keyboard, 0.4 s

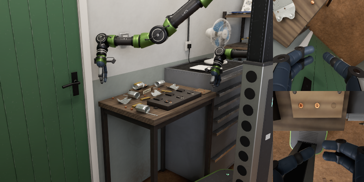R 539 500 1781, -1 100 0, 63 1 78, 13, tips 0 -16 130, 12 15 131, -12 14 130. L -211 372 1527, 0 100 -1, -10 -1 -99, 17, tips 0 17 146, 12 -17 147, -12 -17 147. Base. Camera 558, -1 28 96, 100 2 0

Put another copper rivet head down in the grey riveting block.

R> a3 s2 L> a4 f3 s2 B 0 1 -0.1
